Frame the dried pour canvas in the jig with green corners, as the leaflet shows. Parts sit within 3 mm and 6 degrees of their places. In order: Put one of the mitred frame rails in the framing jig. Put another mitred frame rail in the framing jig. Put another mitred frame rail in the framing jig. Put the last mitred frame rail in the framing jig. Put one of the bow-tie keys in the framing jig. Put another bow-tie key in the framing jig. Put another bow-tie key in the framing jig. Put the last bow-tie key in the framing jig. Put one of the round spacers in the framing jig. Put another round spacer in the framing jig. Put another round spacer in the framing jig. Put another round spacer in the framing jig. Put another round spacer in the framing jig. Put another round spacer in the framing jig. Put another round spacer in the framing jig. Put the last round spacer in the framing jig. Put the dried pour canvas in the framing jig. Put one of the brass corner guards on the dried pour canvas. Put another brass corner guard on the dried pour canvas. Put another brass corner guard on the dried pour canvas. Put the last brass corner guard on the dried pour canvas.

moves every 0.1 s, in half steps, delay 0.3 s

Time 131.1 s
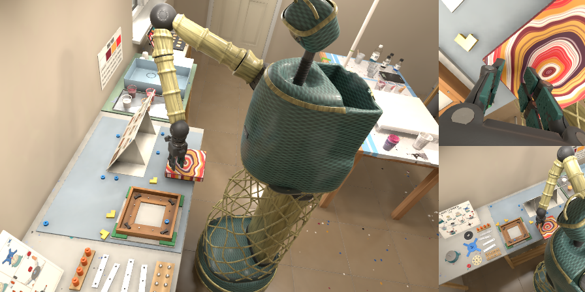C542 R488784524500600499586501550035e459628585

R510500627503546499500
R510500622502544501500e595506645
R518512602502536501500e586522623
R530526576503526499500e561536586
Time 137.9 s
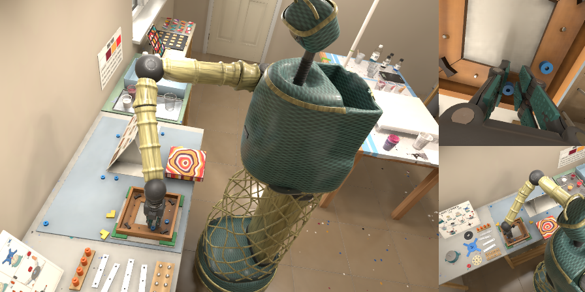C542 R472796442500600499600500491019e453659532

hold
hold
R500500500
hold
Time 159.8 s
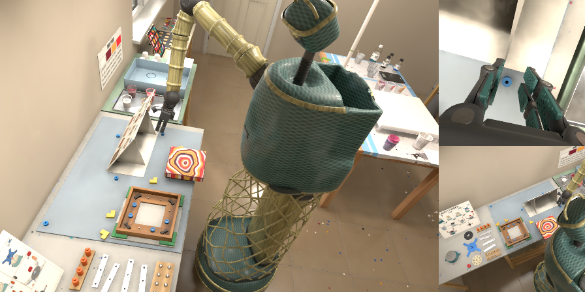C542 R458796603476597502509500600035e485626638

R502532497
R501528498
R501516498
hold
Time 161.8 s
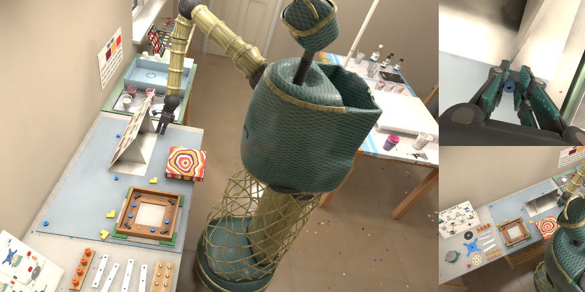C542 R458799602476597502508500600018e484631639

R519478396e466494453
R524480383e460502447
R527478375498500499500e456504434
R525478374e456502424
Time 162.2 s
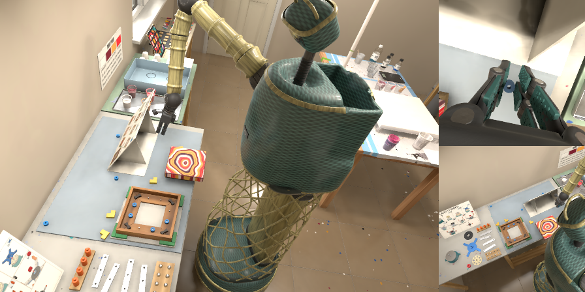C542 R460792589476597503508499600018e482623633

R525478374e455502417
R524480376e457504411
R524480376e458504405
R524484376e461506397
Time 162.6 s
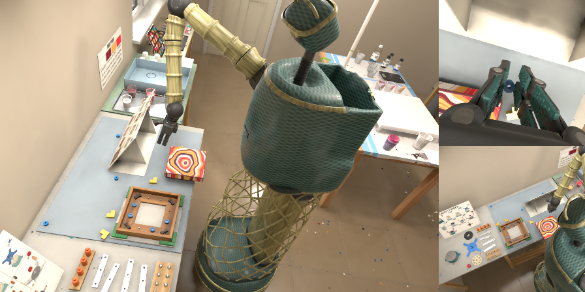C542 R465787565476597502508499600018e472624618

R523488375e466508393
R525492374e471512389
R524494376e476512385
R524496376e481514384
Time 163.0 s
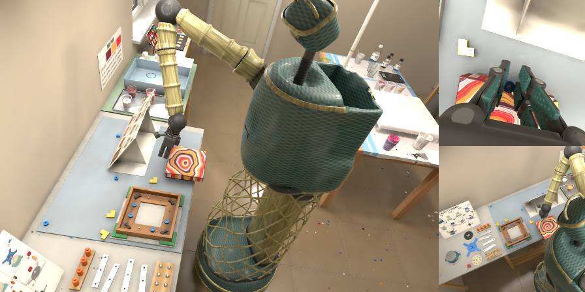C542 R471783534476597502508500600018e463624595

R524498373e487516385
R524500373e493516387
R524500373e500516384
R524500376e505516392
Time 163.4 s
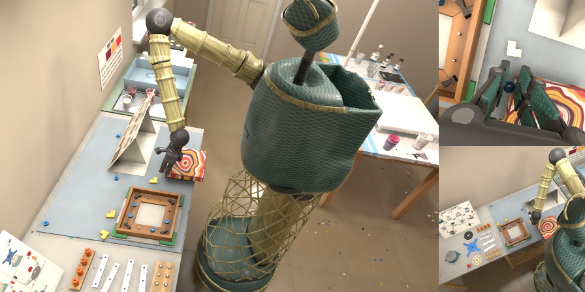C542 R476782509477597502508500600018e457627569

R524504380e508520398
R518520400e506534416
R513538428
R507550459
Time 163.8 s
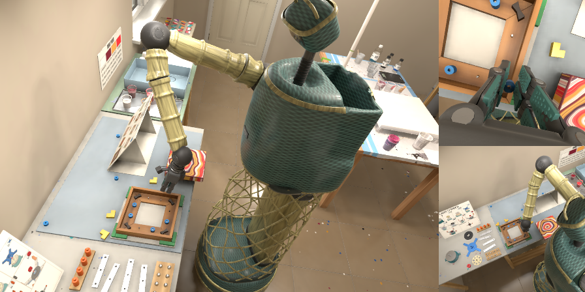C542 R482782477477597502508500600018e456630543

R502548485
R500530500
R501510503
hold
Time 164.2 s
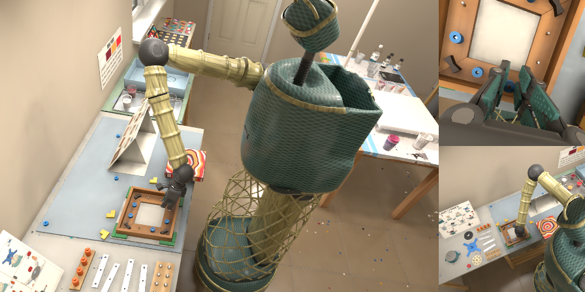C542 R484791463477597502508500600018e457639527

hold
R499506497
R499512497
R499512497
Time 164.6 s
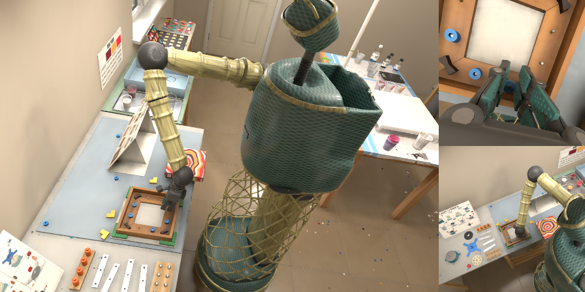C542 R484793463477597501508501600018e456643526

R499510497
R500510500
R500508500
R500504500
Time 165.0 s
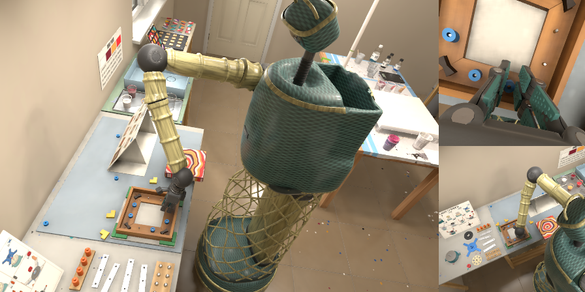C542 R484795463477597501508501600018e456645525

hold
hold
R500504500
R500506500500500500511
hold
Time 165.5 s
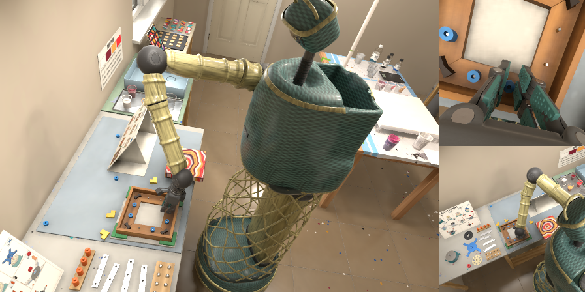C542 R484797463477597501508501600018e456646525

hold
hold
R500496500
R500476500
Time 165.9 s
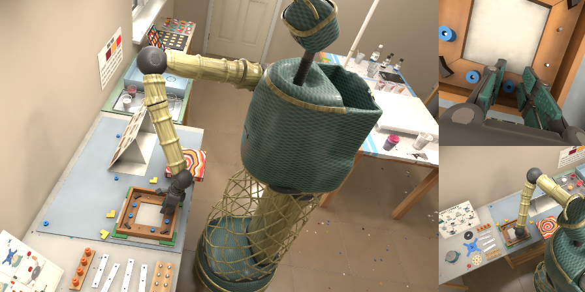C542 R484798463477597501508501600029e456647525

R500454500
R490450505
R474458512e501462532
R446478522499502497500e494474551
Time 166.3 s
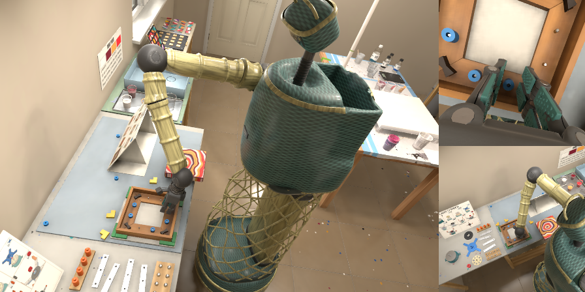C542 R484794463477597501508501600029e456645525

R416494532500502496500e491482558
R398500542500500496500
R391500545500500496500
R387500547500500496500
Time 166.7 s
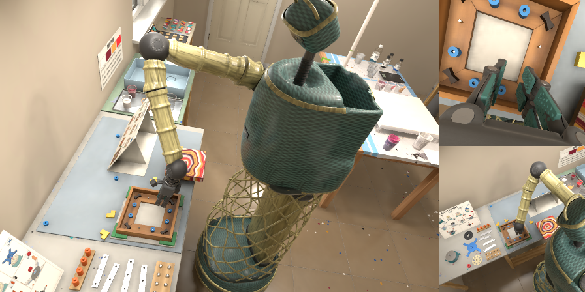C542 R475787467478597501509501600029e457636532

R383500547499500497500
R383500547499500497500
R386500546500500496500e492514566
R387498544499500497500
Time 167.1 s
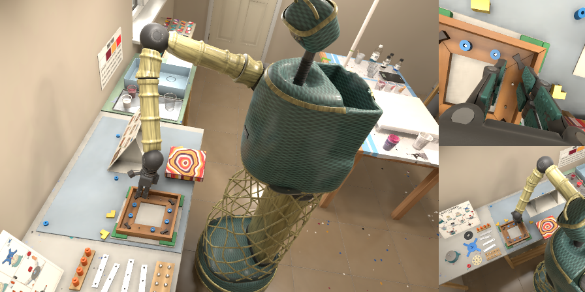C542 R450787477481598502509500600029e455633546

R386500546499500497503
R386500546499500497500
R385500548499500497500
R386500549499500497500
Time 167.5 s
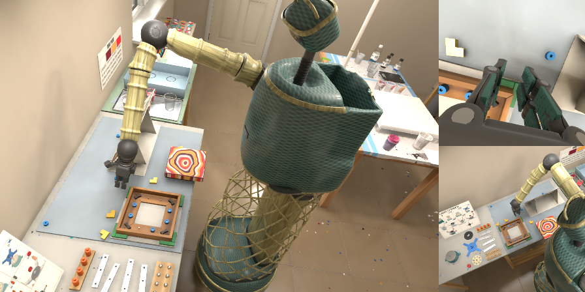C542 R425787488484599501509500600030e453636560

R390500554499500494500
R402498568
R418500585499498497500
R449500603500498496500
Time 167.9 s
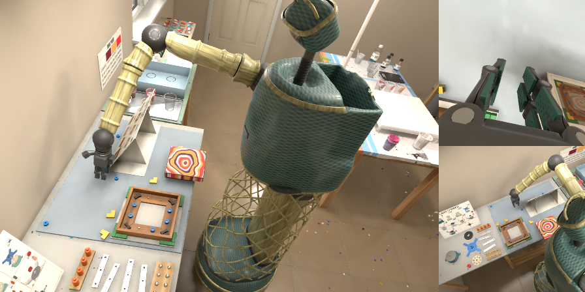C542 R402787497487599501509500600032e452646572

R477498615499500497503e515504578
R503498623499500497500e523490588
R518498621500500496500e528492594
R523500621500500496500e532490591
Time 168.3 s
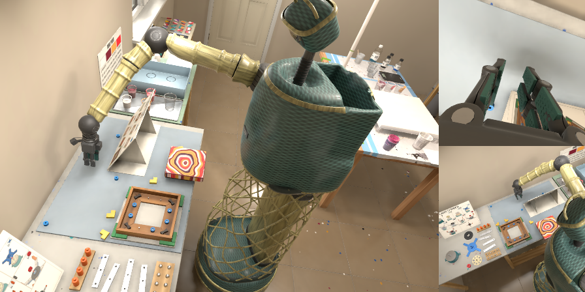C542 R384787519492600501508500600032e453654586

R523500621500500496500
R526500620500500496500
R524500622500500496500
R524500619499500494500
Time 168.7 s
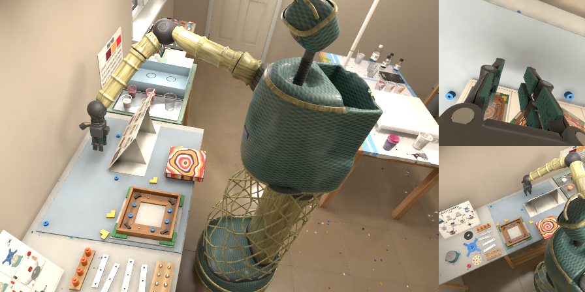C542 R388787547495600500508500600035e459652606

R523502614
R519516593500500496500
R514532568e514516526
R507544538e501520506
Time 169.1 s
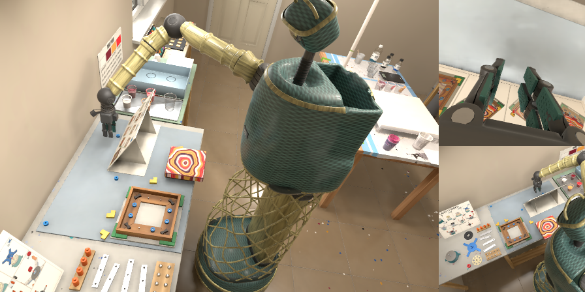C542 R393788574498600499508501600035e469652626

R502542515
R501526503
hold
hold
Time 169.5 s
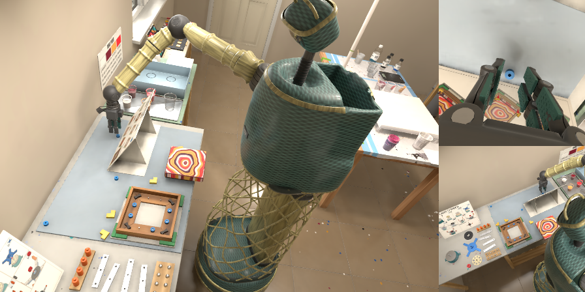C542 R396795587500600499508501600035e473656634

hold
hold
hold
R498514496
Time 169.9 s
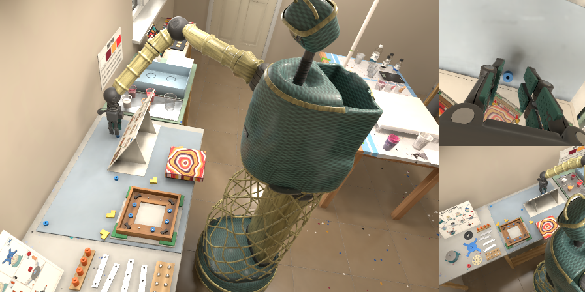C542 R396797587500600500508500600035e473658633

R497528493501500498500
R497532493
R499528494
R500514500
R502504501
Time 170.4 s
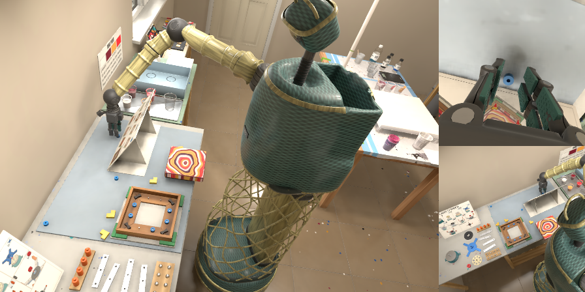C542 R395800587500600500508500600035e471660631

hold
R501498498500500500465
R501498498
hold
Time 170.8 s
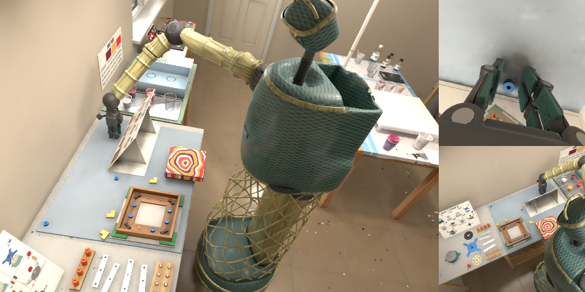C542 R395804586501600500508500600035e470663630

hold
hold
hold
R501472498
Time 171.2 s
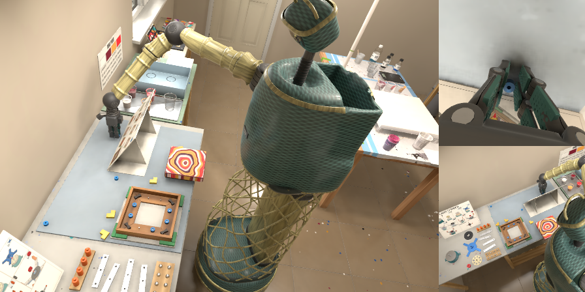C542 R395804586501600500508500600018e470663630

R500448496
R498446480500498500500
R495460459500492500500
R486476425502484501500
R479488395502480501500
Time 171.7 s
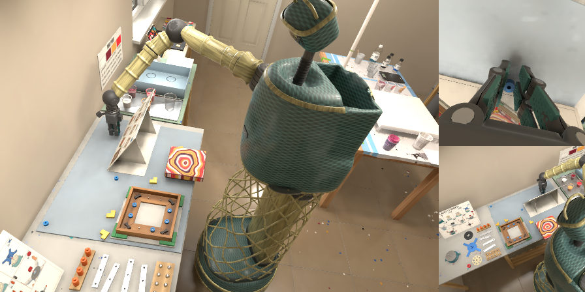C542 R395799586500600500508500600018e471659632

R478494377500476500500e454500416
R477492372500474500500e456504413
R478492370500476500500e460510413
R480494371499476502500e463514413
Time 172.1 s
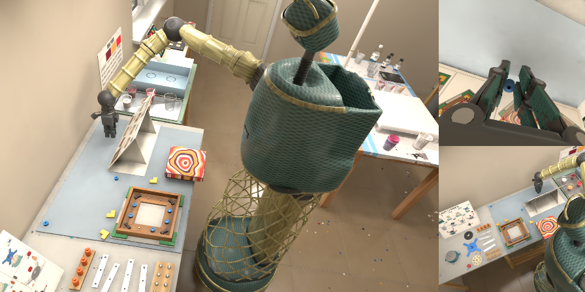C542 R393793574500600500500500600018e467657624

R477492372499474502500e467514410
R481492372499474502500
R497492370499472502500
R516492373499470502500
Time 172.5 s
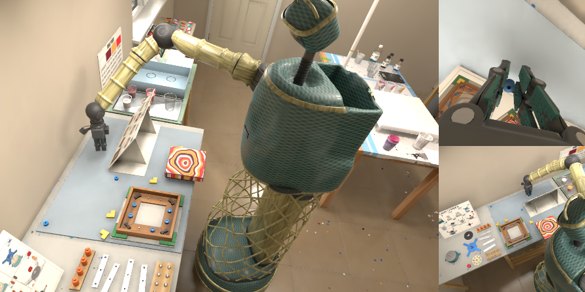C542 R388792546501600501481499598018e458658604

R548492386499468502500
R580492404500468500500e493474451
R603490428500472500500
R617490442500474500500
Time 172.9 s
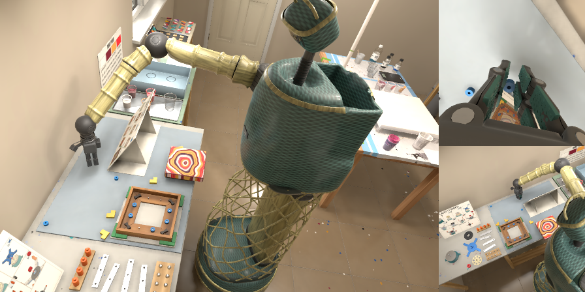C542 R386790514500600500458500591018e452661586

R623492452500474500500
R622494454498474499500
R622494454499476497500
R624492453501474498500
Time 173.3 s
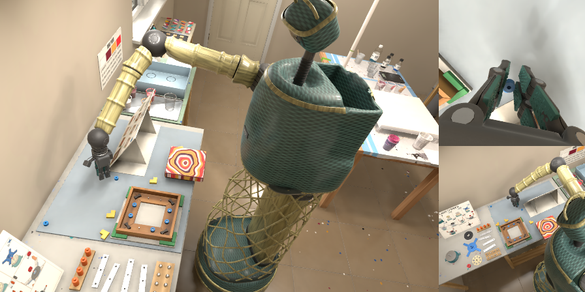C542 R407789496499600500439499579018e451654578

R623494455501474498500
R618496456501476498500e501478451
R599506463498480499500e501488451
R578520471498484499500e498506458
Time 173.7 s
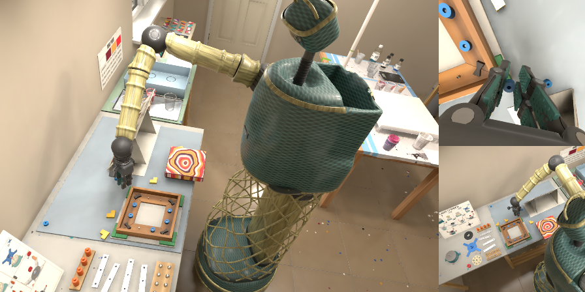C542 R431787486498600500426499567018e452647572

R547536482501490498500
R520542491
R504528498
R500508500
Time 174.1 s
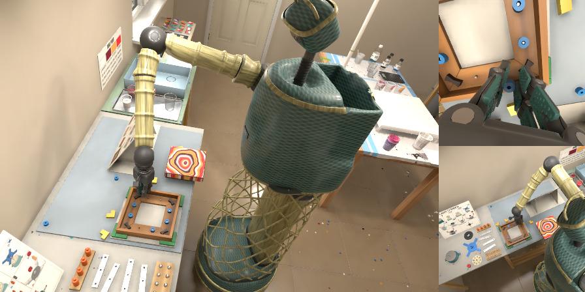C542 R456789477499600499415499552018e452644561

hold
hold
R498508496
R493514493501498498500
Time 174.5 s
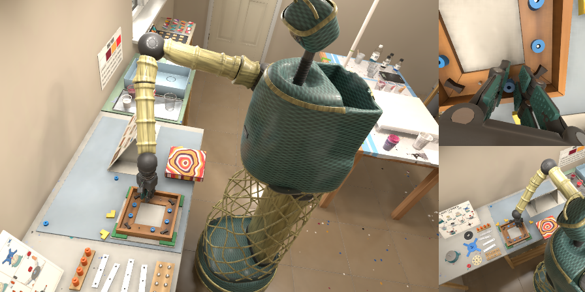C542 R459795476499600500414499551018e451649558

R494514494
R498510499
R500510500
R500508500
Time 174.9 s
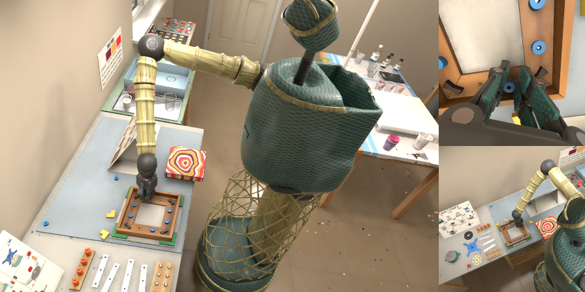C542 R458796475500600500414500551018e451650557

R500506500
hold
hold
hold
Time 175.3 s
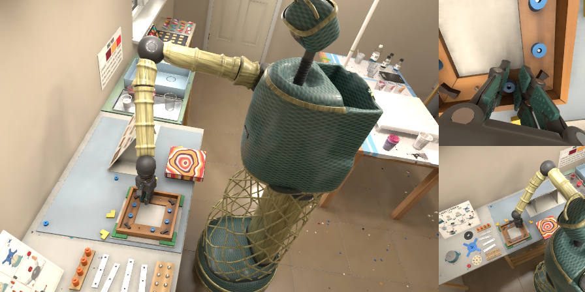C542 R458798475500600500414500550018e450652557

R500502500
R500504500500500500511
hold
hold
hold
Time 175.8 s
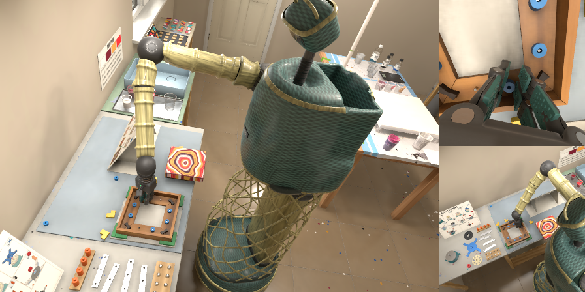C542 R458799475500600500414500550018e450652556

R501496498
R501474498
R499448502500502500500
R493436507497512501500
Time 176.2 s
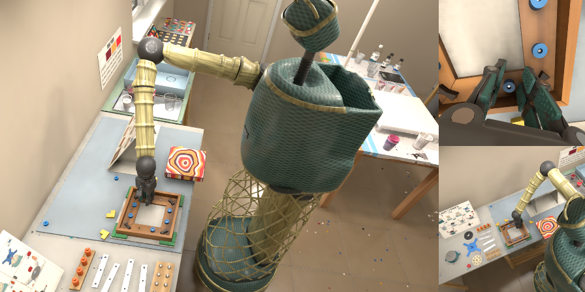C542 R458799475500600500414500550029e450653556

R483440513496526502500
R465464525494548506500
R451488536493566507503
R445500541492576509500
